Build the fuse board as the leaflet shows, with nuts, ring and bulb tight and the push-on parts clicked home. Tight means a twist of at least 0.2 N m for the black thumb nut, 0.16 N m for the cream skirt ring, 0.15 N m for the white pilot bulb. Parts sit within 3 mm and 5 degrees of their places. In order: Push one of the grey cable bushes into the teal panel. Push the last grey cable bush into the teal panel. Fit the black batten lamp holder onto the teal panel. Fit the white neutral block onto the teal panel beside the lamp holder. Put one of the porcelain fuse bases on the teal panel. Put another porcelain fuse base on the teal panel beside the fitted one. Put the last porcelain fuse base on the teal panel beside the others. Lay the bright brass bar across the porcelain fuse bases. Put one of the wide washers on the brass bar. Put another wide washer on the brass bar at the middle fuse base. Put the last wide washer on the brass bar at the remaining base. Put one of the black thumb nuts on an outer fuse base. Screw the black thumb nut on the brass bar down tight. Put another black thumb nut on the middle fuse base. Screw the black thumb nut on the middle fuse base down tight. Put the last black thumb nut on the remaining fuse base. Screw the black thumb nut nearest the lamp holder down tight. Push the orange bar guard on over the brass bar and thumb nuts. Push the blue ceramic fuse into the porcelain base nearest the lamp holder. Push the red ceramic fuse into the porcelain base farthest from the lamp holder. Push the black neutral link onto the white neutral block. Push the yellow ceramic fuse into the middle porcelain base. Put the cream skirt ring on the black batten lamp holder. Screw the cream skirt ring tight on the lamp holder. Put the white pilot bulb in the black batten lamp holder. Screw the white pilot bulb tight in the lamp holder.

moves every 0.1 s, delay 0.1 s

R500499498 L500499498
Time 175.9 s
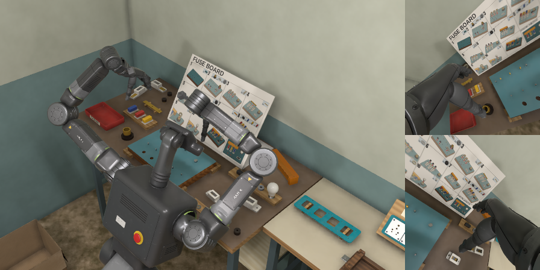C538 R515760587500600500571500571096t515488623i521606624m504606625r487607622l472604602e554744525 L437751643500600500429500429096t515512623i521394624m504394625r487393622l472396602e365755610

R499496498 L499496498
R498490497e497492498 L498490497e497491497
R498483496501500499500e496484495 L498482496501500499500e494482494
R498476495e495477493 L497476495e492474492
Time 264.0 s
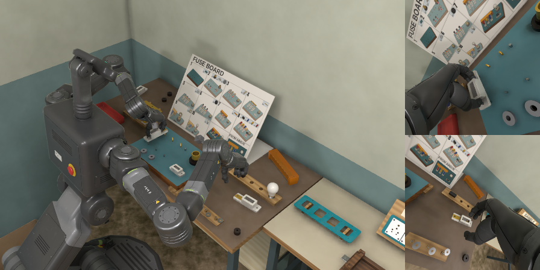C538 R531777543500600500574500567039t515520624i523574625m507574625r490540566l479539559e482739455 L452796634483597519426500433050t516487624i524421625m507421625r490457556l478458551e406742679

L500504500e502493499
L499504501e502493498
L499504501t503473494m499515496e502493498
L499504501e502493498
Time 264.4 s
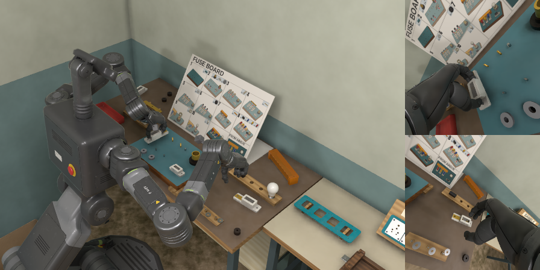C538 R531777543500600500574500567039t515520624i523574625m507574625r490540566l479539559e482740455 L452798634483597519426500433050t516487624i524421625m507421625r490457556l478458551e407739678

L499505500e503493497
L499505500e503493497
L499504500e503492497
L499504501e503493497
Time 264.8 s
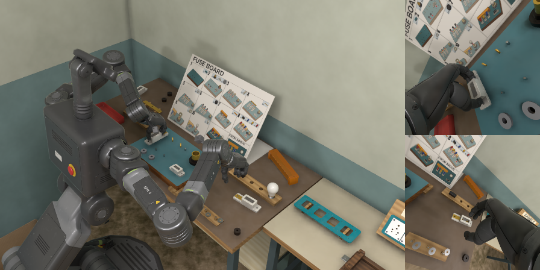C538 R531777543500600500574500567039t515520624i523574625m507574625r490540566l479539559e482740455 L452801634483597519426500433050t517486624i524421626m506421625r490457556l478458551e407736678

L499505501e503495497
L500504501
L500503500
L499502500
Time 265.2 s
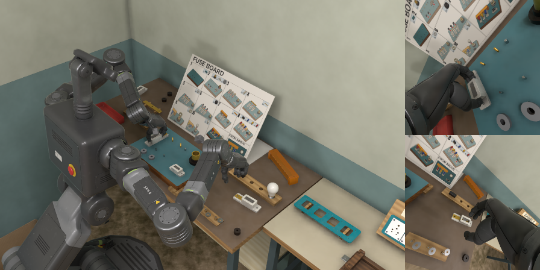C538 R531777543500600500574500567039t515520624i523574625m507574625r490540566l479539559e482740455 L452803634483597519426500433050t517486624i524421626m506421625r490457556l478458551e408734677

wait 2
L499501500t500484498i499507499m500509498
Lt500497500i500501500m500502500
Lt500501500i500499500m500499500
Lt500501500i500499500m500499500
Lt501501500i500498500m500498500
Lt501502500i500498500m500498500
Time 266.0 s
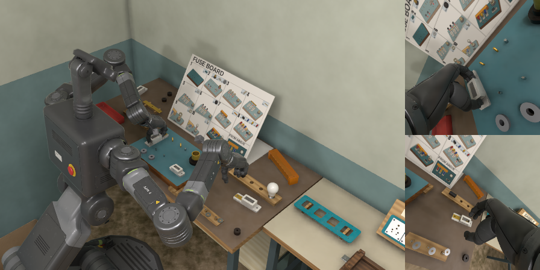C538 R531777543500600500574500567039t515520624i523574625m507574625r490540566l479539559e482740455 L452803634483597519426500433054t516488624i524419626m506420625r490457556l478458551e408734677

Lt500507500i500493500m500493500r500502502l500501502
Lt499507500i500490500m500493500r500501504l500501503
Lt499504500i500491500r500503504l501502506
R500500501500499500500t500497500i500503500m500503500 L499497501t499501500r500501505l500500504
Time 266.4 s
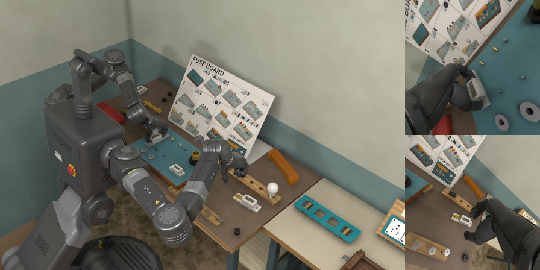C538 R530777543500600500574500567039t515520624i523574625m507574625r490540566l479539559e482740455 L452803634483597519426500433067t516494624i524412626m506413625r490458558l478459552e408735677

R502503501500493500500t500491500i500509500m500509500 L499487501i500501500r500500504l500500502
R505507502500486500500t500486500i500514500m500514500 L498476502i500503500r500500504l500500502e495475498
R508512502500477500500t500487500i500513500m500513500 L495467505i500503500r500500502e488462499
R511516503500470500500 L490463510499500499500r500500502e476466505
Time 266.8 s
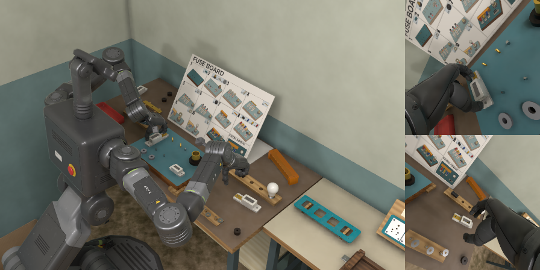C538 R532779543499600500568501574057t515511625i523583625m507583626r490540566l479539559e482740455 L452799635483597519426500433070t515495624i524410626m506411625r490459563l478460557e407730677

R513519503500466500500t500496500 L481465519498500498500r500500502l501500501e459478513
R514519505500464499500 L473469528497500498500l501500501
R514520505500463499500 L466477535497500498500
R514519504501463499500 L462481539496500497500l500501501
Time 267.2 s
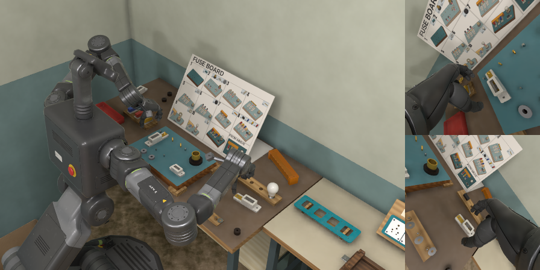C538 R537787544499600499528501596073t515503624i523590625m507591626r490540566l479539559e487742459 L445785642485597517426500433069t515495624i524411626m506411625r490460566l479460558e391720682

R514520504501462500500 L460485540496500497500
R514521504500462500500 L460485541496500497500
R514521504500462499500 L461485541497500497500
R514520503500464499500 L460486540497500497500
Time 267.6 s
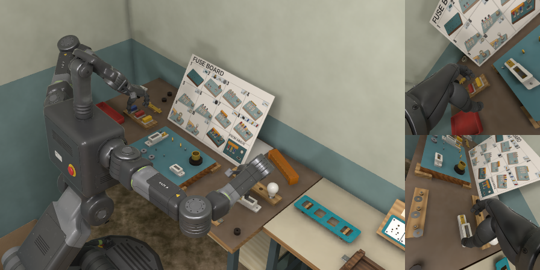C538 R543795546499600500475500597073t515503624i523590625m507591626r490540566l479539559e499745469 L430778658489599511426500433069t515495624i524411626m506411625r490460566l478461559e356725687

R512517503500467499500e525509536 L459486539497500497500
R510514503499472500500e520506533 L459486540496500497500
R508510503499479499500 L459485541496500496500
R505507501499487499500 L460488540497500497500
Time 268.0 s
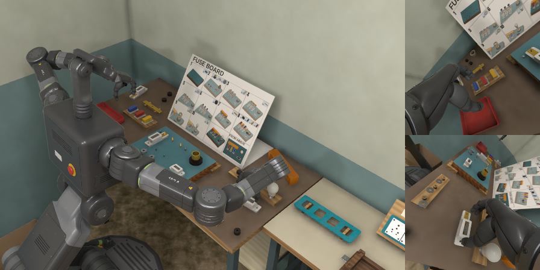C538 R548802547499600501437499578073t515503625i523590625m507591626r490540566l479539559e509749483 L416773672493600507426500433069t515495624i524411626m506411625r490460566l478461559e324736679

R502502500500494500500 L461491540497500497500
R501500500500498500500 L464497537497501497500
L471509529498500498500
L480517519499500499500
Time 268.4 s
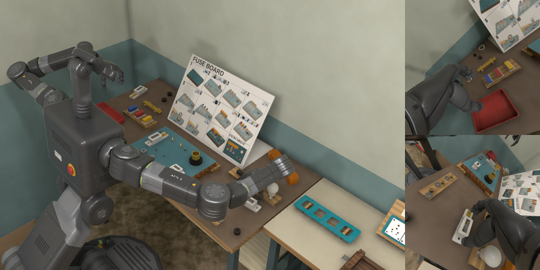C538 R550805547499600500425499566073t515503625i523590625m507591626r490540566l479539559e512751487 L401769689498600502426500433069t515495624i524411626m506411625r490460566l478461559e307746666

L490519510e490510488
R500500500 L497514504e497507495
L500507500500500500500
hold
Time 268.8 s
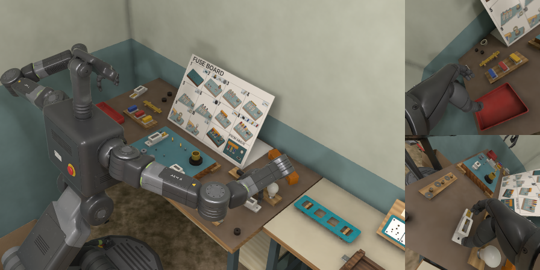C538 R550805547500600500425500566073t515503625i523590625m507591626r490540566l479539559e512751487 L394776696500600500425500434069t515495624i524411626m506411625r490460566l478461559e303750661

hold
hold
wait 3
L501500501
hold
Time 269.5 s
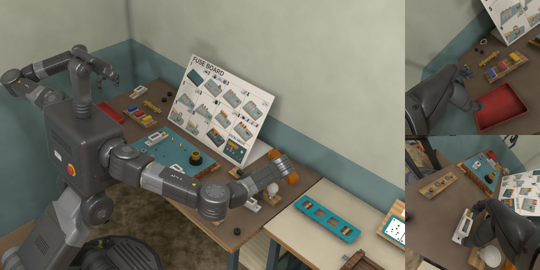C538 R550805547500600500425500566073t515503625i523590625m507591626r490540566l479539559e512751487 L394776695500600500425500433069t515495624i524411626m506411625r490460566l478461559e302751661

hold
L500499500
hold
R500501500
R500509501
R499517501
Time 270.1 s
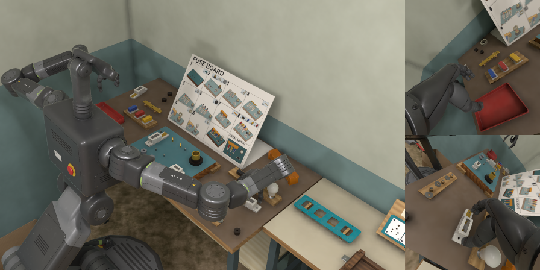C538 R550805547500600500425500566073t515503625i523590625m507591626r490540566l479539559e512751487 L394776696500600500425500433069t515495624i524411626m506411625r490460566l478461559e303750661

R499519501
R500516501t500503500i500497500m500497500
R500509500500501500500t500505500i500495500m500495500
Rm500495500
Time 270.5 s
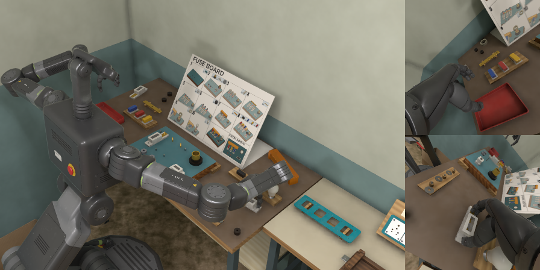C538 R550813548500600500425500566070t515504625i523589625m507589626r490540566l479539559e512753488 L394776696500600500425500433069t515495624i524411626m506411625r490460566l478461559e303750661

Rt500504500i500495500m500495500
R500499500500499500500t500504500i500495500m500495500
R500499500t500504500i500495500m500495500
Rt500504500i500495500m500495500
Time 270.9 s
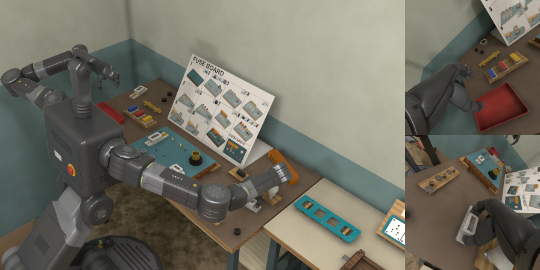C538 R550813548500600500425500566058t515509625i523582625m507583626r490540566l479539559e512753488 L394776696500600500425500433069t515495624i524411626m506411625r490460566l478461559e303750661

Rt500504500i500495500m500495500
Rt500499500i501500500m500499500
Rt501510499i500496499m500496498r500500499l500500499
Rt501521497i499492499m499491497r500500497l500500497
Rt502527495i499488498m499488497
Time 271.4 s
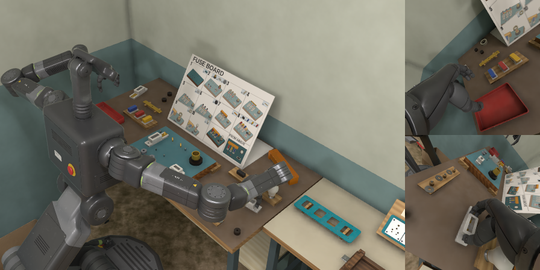C538 R550813548500600500425500566052t515512624i524579625m507579625r490540566l479539559e512753488 L394777696500600500425500433069t515495624i524411626m506411625r490460566l478461559e303750661

R499491500r500500497l501500497
R499479501t502527495i499486498m500486497r500500497
R497467503500502499500r500500497l501501498
R494460505500503500500r500500497l500500498
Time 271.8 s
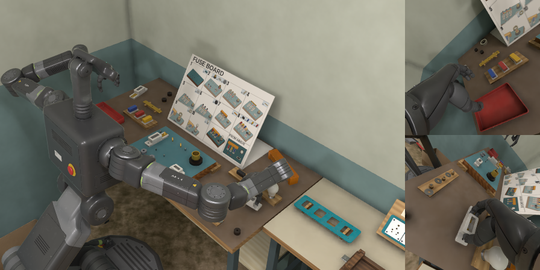C538 R550808548500600500425500566050t515513624i524579625m506579625r490540561l479540555e512752488 L394776696500600500425500433069t515495624i524411626m506411625r490460566l478461559e303750661

R489459509500506500500
R482461515500509500500r500501497l500500498
R473469523500514500500
R464479530500519500500
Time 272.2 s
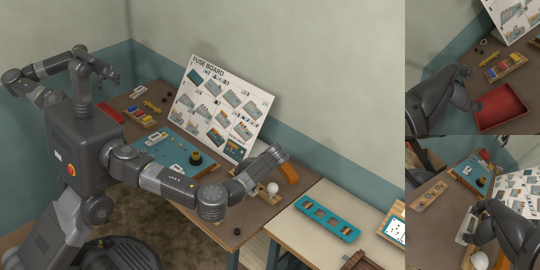C538 R544792553500600500433501574050t515513624i524578625m506578625r490541558l479540553e510748484 L394776696500600500425500433069t515495624i524411626m506411625r490460566l478461559e303750661

R458487534501523501500t501527495r499501498l500501499
R455491537501524501500e492495487
R455493538501524500500e496493493
R455493539501524500500r500502499l500501499
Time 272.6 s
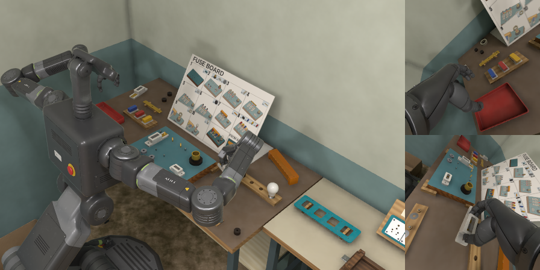C538 R527787567500600499459501591050t515513624i524578625m506578625r490542556l478541551e507746479 L394776696500600500425500433069t515495624i524411626m506411625r490460566l478461559e303750661

R455493538501525500500
R455493538501525500500 L500499500
R455493538501524501500
R455494538500524501500
